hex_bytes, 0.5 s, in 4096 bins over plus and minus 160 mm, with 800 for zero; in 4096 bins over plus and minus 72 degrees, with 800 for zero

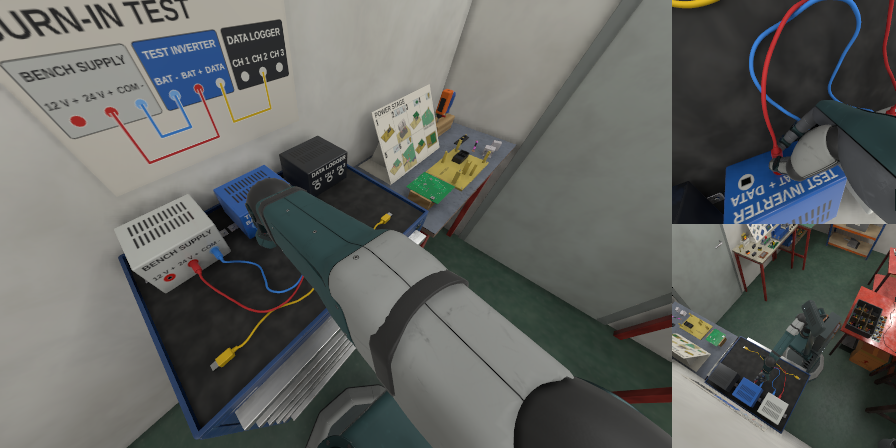R -150 437 380, -7 47 88, -45 77 -45, 1, tips 13 35 124, 18 58 126, 7 45 62. Base. Head 55 50. Camera 1441, 0 76 64, 100 0 0

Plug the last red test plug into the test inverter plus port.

8307FB7F3800800800FFF7DE72D8807D38CC8908007FE8187FF800801800800
